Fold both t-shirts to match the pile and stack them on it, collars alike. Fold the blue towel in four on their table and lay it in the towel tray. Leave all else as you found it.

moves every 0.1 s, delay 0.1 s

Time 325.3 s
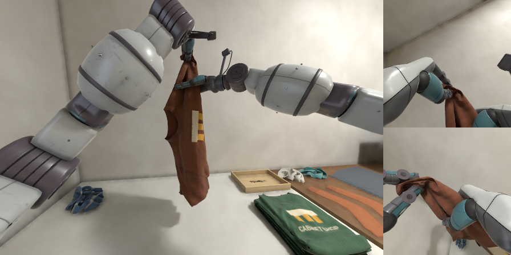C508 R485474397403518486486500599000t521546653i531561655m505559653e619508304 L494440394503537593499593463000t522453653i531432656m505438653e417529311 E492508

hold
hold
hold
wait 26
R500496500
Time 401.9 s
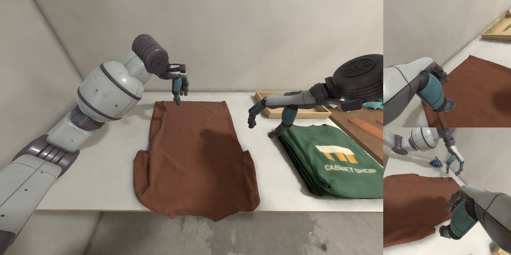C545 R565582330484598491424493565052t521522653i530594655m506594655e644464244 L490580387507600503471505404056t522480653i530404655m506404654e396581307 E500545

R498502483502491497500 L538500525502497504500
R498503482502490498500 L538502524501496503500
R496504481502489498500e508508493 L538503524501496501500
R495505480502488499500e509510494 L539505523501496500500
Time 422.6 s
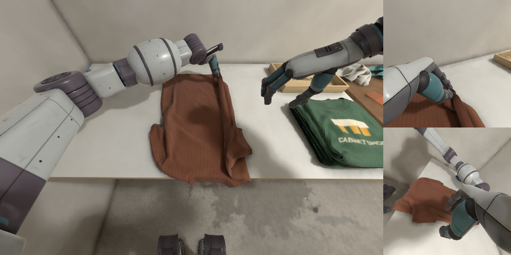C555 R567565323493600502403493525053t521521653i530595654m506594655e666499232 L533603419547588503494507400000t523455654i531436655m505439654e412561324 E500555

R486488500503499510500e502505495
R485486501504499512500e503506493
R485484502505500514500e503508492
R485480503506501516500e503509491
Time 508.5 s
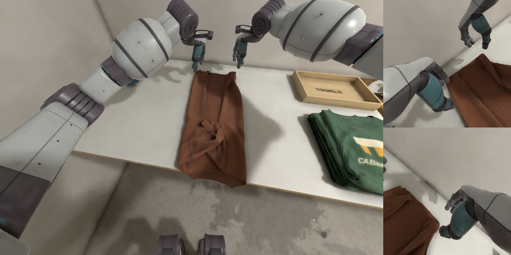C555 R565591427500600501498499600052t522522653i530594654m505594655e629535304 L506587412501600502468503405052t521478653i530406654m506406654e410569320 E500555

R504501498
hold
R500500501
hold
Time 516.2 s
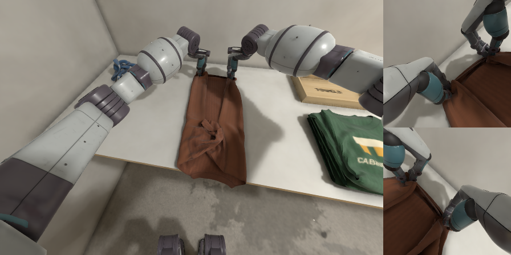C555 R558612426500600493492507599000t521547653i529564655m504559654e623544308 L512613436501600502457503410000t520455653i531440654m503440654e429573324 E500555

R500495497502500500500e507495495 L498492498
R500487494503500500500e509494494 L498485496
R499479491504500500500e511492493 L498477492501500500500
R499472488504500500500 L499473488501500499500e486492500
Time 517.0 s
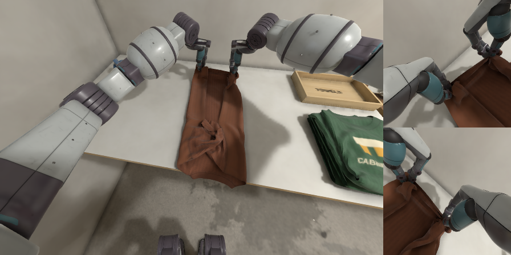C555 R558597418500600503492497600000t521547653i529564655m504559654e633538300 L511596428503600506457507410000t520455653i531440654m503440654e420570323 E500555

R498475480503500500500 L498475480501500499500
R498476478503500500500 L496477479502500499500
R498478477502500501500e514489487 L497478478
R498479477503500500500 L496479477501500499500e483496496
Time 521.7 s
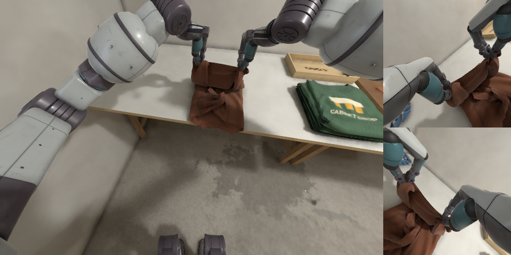C555 R553571384499599517493483598000t521547653i529564655m504559654e650530281 L507571394508598516458517411000t520455653i531440654m503440654e398570315 E500555

hold
R500500497 L500500497
R500501493501500500500 L500501493
R499503487 L499503487501500500500
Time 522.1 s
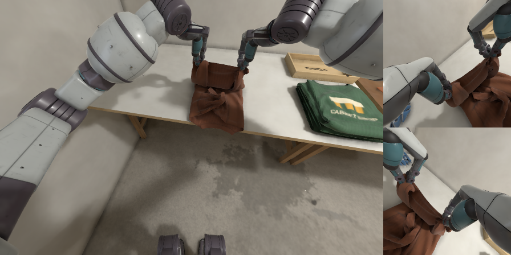C555 R553572384499599517493483598000t521547653i529564655m504559654e651530280 L507571393508598516458517411000t520455653i531440654m503440654e398570315 E500555

R499504482502500500500 L499504482502500499500
R499505477502500500500 L499506477502500499500
R499507475503500500500 L498507475502500499500
R498509474503500501500 L499510474502501499500
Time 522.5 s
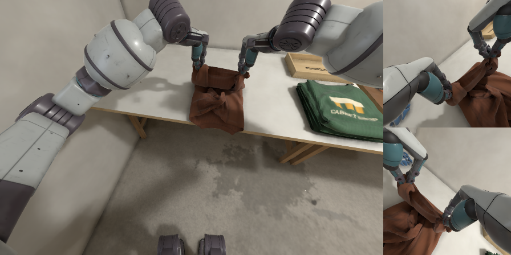C555 R553573376499598520493480598000t521547653i529564655m504559654e654532276 L506573386509598518458520412000t520455653i531440654m503440654e394574311 E500555

R498512474502500501500e509503485 L498512475502501499500
R498513475502500500500 L498513475502500499500
R498513476503500500500 L498514476503500499500e487511486
R498516477503500500500 L497516477503500499500e486511485
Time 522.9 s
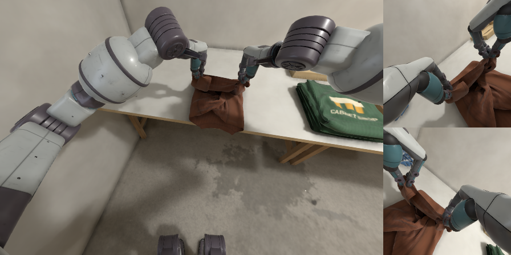C555 R552577367498597524493476597000t521547653i529564655m504559654e657533271 L506577377510597521457524413000t520455653i531440654m503440654e390578307 E500555

R498518479503500500500 L496517479503500498500
R498519480503500500500 L497519480502500498500
R498521481503500500500 L497521481502500499500
R498522482503500500500 L498522482503500499500
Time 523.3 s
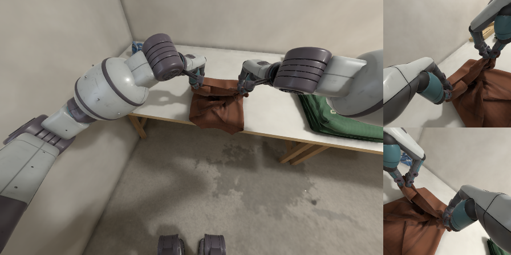C555 R551585357498596529493471595000t521547653i529564655m504559654e659538265 L505585367513596526458529414000t520455653i531440654m503440654e384586298 E500555

R498523484503500500500 L498523484503500499500
R498521487503500500500 L497521486502500499500
R498519489e502506496 L498518489502500499500
R499514492501500500500 L499513493e493506490
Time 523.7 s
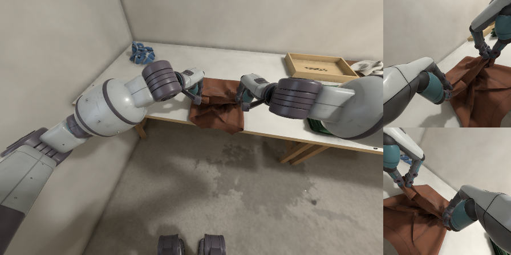C555 R550593351498594533493467594000t521547653i529564655m504559654e660542263 L504593361514595529458532415000t520455653i531440654m503440654e381591293 E500555

R500509496 L499509496501500499500e495503494
R500504498 L499504499
R500502499500500500500
hold
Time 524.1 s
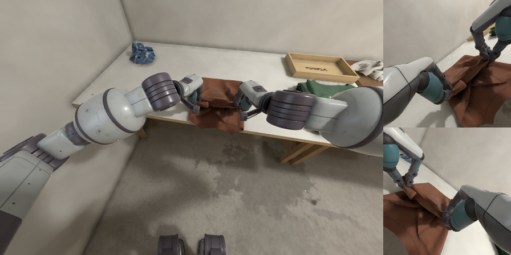C555 R550597349498594534493466594000t521547653i529564655m504559654e660542262 L503597359515594531459535416000t520454653i531440654m503440654e379592290 E500555

hold
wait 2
R499503498 L500503498
R499506496 L499506496
R499510494 L498510493
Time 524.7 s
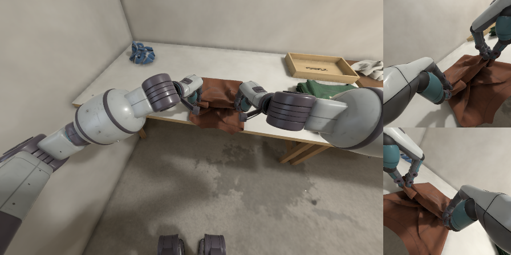C555 R550598348498594534493466594000t521547653i529564655m504559654e660543262 L503598358515594531459534416000t520454653i531440654m503440654e379593289 E500555

R499511493 L498512492
R499513492499500500500 L498513492
R499512493 L498512492
R499511494 L498511493
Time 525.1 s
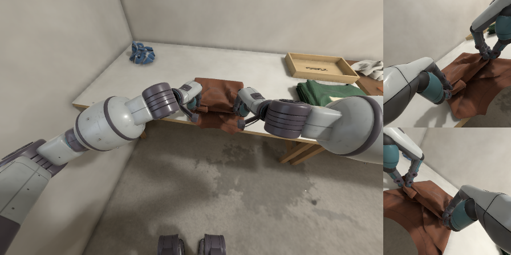C555 R549603345498594533493467594000t521547653i529564655m504559654e660545261 L503603355515594531459534416000t520454653i531440654m503440654e377596285 E500555

R499509495 L498508495
R499505497
L500502499
R500500500499500500500
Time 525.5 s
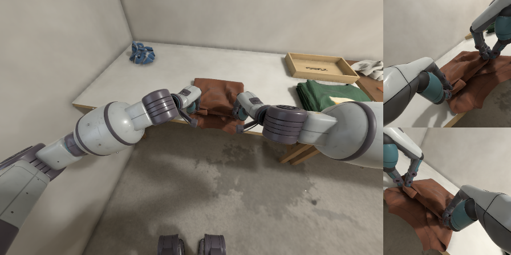C555 R549605344498594533493467594000t521547653i529564655m504559654e660547261 L502605354515594531459535416000t520454653i531440654m503440654e377597283 E500555

hold
hold
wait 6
Rt504527489i500483492m502495496 Lt505471488i498516492m503506495
Rt502502498i501506500m501513501 Lt503496497i499493500m502487500
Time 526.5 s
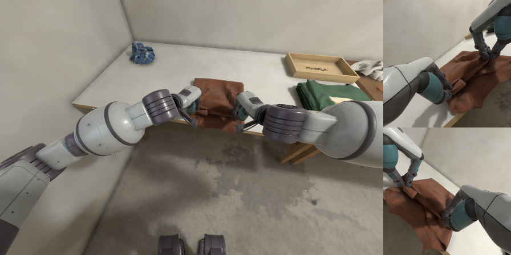C555 R549605344498595532493468594000t521547653i529564655m504559654e660546261 L502606354515594531459534416000t520454653i531440654m503440654e377597283 E500555

Rt501477501i501531502m499534501 Lt502521500i500473502m501473501
Rt500468501i500529501m500540502 Lt503530501i501464500m500465501
Rt500469501i500522499m501527499 Lt501531502i501468500m501474500
Rt500485500i500512498m502511499 Lt500515500i500484498m501486499
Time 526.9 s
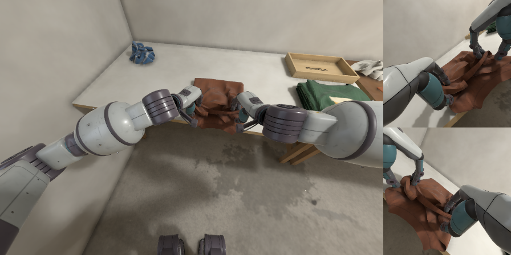C555 R549605344498595532493468594054t521521654i530592656m505598656e660546261 L502605354515594531459534416054t522479653i530405655m505405655e377597283 E500555

Rt500496500 Li500495499
hold
hold
Lt500499500
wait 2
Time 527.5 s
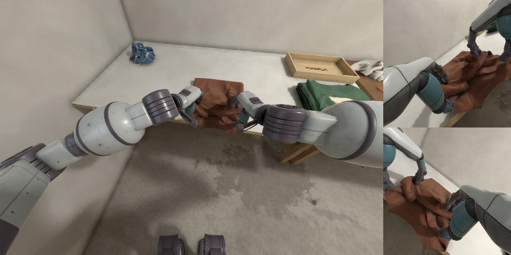C555 R549605344498595532493468594063t521517654i530599654m506599655e660546261 L502606354515594531459534416062t522483653i530401654m506401654e377597283 E500555

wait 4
R500498499 L500498499
R500495499 L499495499
R500489498499500500500 L499489498
R500482497498500500500e501488501 L499482497e499490507
R501474498497500500500 L499474498499500500500e500485513
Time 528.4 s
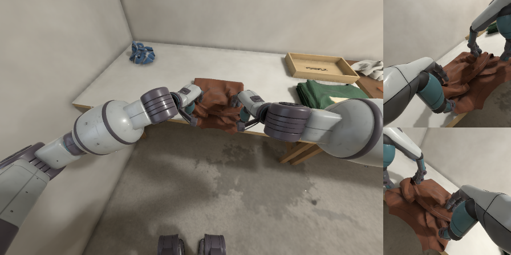C555 R549601343498595531493469595063t521517654i530599654m506599655e661544261 L502601353515594531459535416062t522483653i530401654m506401654e377595285 E500555

R502467500495500499500 L497467501498500501500
R506466507494501499500 L498466509496500502500
R511467517494501500500 L498467520494500503500
R515473526495500500500 L499472529493499503500
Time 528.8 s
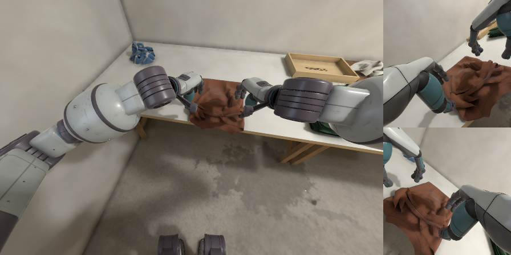C555 R551588346499597524494476597063t521517654i530599654m506599655e661537262 L501588357513596526458529414062t522483653i530401654m506401654e379587294 E500555

R517476531496500500500e499486502 L500476533494499503500
R516481533496501500500e498487506 L501481536495499503500
R515483535496501500500 L501483538495500503500
R514487537496500500500 L502488539495500503500e517481522
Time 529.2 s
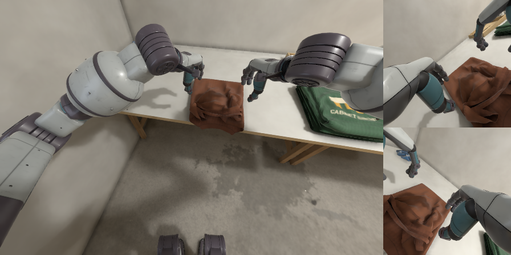C555 R557581357499598519494481598063t521517654i530599654m506599655e661533263 L501581369509598519458521412062t522483653i530401654m506401654e384581301 E500555

R513490539496500500500 L504490540495499503500
R512495540496501500500 L506494540495499503500
R510498540496501499500 L508498541495499502500
R508500541495501499500e486496525 L508501541496499502500
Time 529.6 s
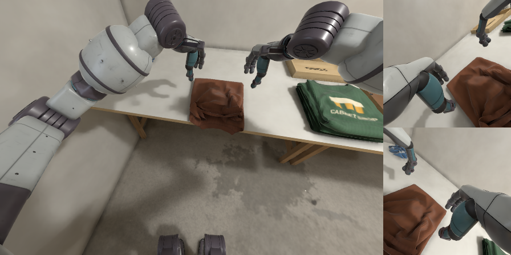C555 R563577375499599511495489599063t521517654i530599654m506599655e656531271 L503577387505599510458511410062t522483653i530401654m506401654e395572312 E500555

R507502541495501500500e485496525 L508502541496499502500e525488517
R507503541496501500500e484498524 L508504541496499502500e525487516
R508506540496501500500e483500524 L508505541496498502500e526487515
R508509539496502500500e482502525 L509509539497498502500
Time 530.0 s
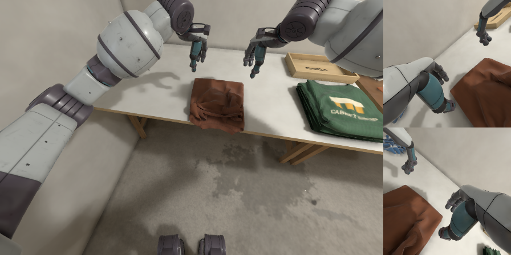C555 R566579392499600503496497600063t521517654i530599654m506599655e650530282 L506579403501600502459503409062t522483653i530401654m506401654e406567319 E500555

R507511538496502500500e481502525 L508510538497499502500
R506511533497501499500 L506511534498499501500
R505510527498500499500 L505510528499499501500
R503508519499500500500 L504508519499499501500
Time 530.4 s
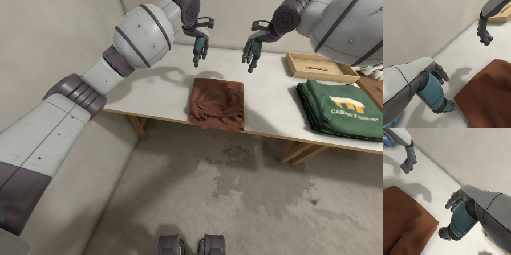C555 R569583405500600497498503600063t521517654i530599654m506599655e643531290 L509583417499600497461497408062t522483653i530401654m506401654e417563324 E500555

R502505511 L503506511
R502502505500501500500 L501504505
R500500502 L500501502
hold
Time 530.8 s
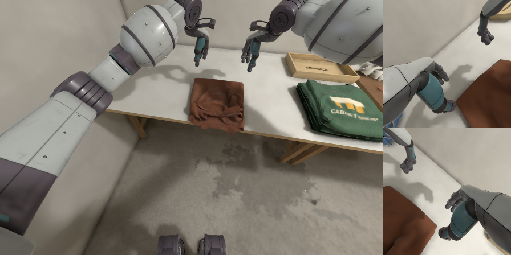C555 R569584408500600496499504600063t521517654i530599654m506599655e641532293 L509584420498600496461496408062t522483653i530401654m506401654e419563325 E500555

L500500500
hold
hold
R499504500 L501504500
R497508500 L501508499500499500500
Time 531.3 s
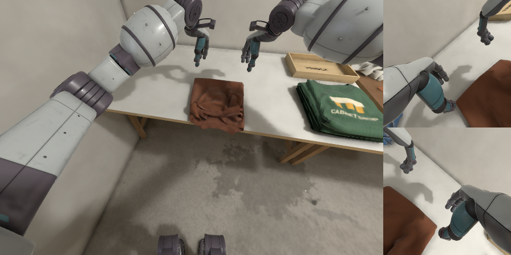C555 R569584408500600497499503600063t521517654i530599654m506599655e641532293 L509584420499600497461497408062t522483653i530401654m506401654e419563325 E500555

R494515501500501500500 L503515499499498500500
R492520502499503500500 L504520499499498500500
R491524503499503500500e492506508 L505524498499498500500
R492525502499503500500e493505507 L504525498500497501500
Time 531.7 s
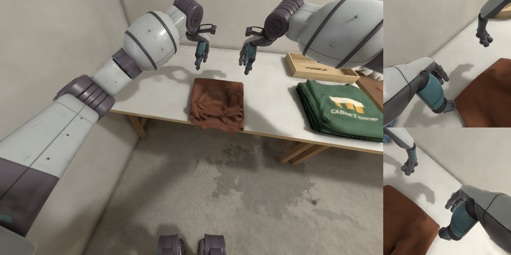C555 R567589409500600496500504600063t521517654i530599654m506599655e640534294 L510590420499600496463496407062t522483653i530401654m506401654e420566324 E500555

R494524502500503500500 L504525498500497501500
R495526501500503500500 L503525498500497500500
R496526501 L503524499e501509496
R497527500 L502526499e500509496
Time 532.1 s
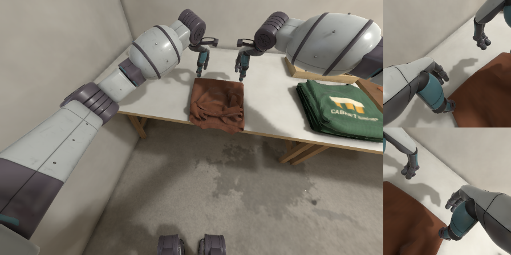C555 R564601410499600495505505600063t521517654i530599654m506599655e637539297 L512601419498600495467495406062t522483653i530401654m506401654e421572322 E500555

R498525500 L501525500
R499525500 L501524499
R499518501500500500500 L501518500
R499512500 L500511500500500500500
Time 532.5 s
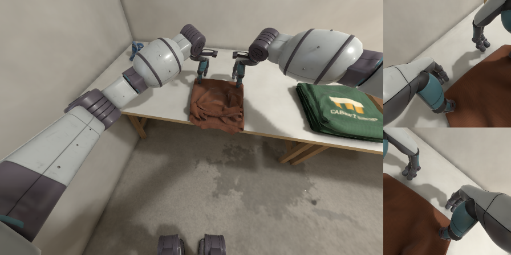C555 R563612410499600495505505600063t521517654i530599654m506599655e636543297 L513612419498600495467495406062t522483653i530401654m506401654e422576320 E500555

R500505500 L500505500
R500503500
hold
hold
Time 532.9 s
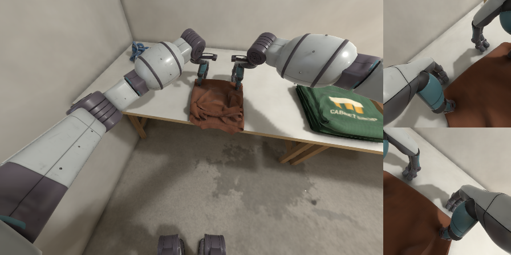C555 R563613410500600494505506600062t521517653i530599654m506599655e635544298 L513613419498600495467495406062t521483653i530401654m506401654e422577321 E500555

Rt501502500i500499500m500499500 L500503500t500499500i500501500m500501500
R501503499t501506500i500496500m500495500 L499503499t500496500i500504500m500504500
R501503498i500495500 L499503498t500495500i500505500m500505500
R500503498i500495500m500495500 L499503498i500505500m500505500
R500503498t500505500i500495500m500495500 L499503498t501496500i500504500m500505500
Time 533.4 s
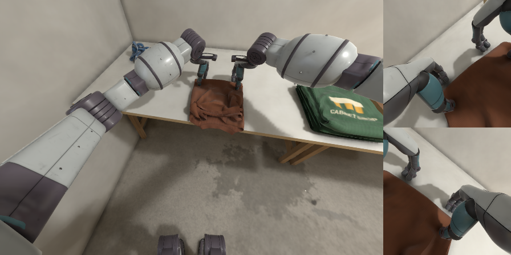C555 R563613409499600494505506600055t521520653i530595654m506595655e636544297 L513613418498600495467495406055t521480653i530404654m506405654e422577320 E500555

R500503498i500495500m500495500 L499503499t501496500i500504500m500505500
R500503498t501504500i500496500m500495500 L499503498i500504500m500505500
R500503498t501505500i500496500m500495500 L499503498t500497500i500504500m500505500
R500503497t501505500i500496500m500495500 L499503498t500496500i500504500m500505500
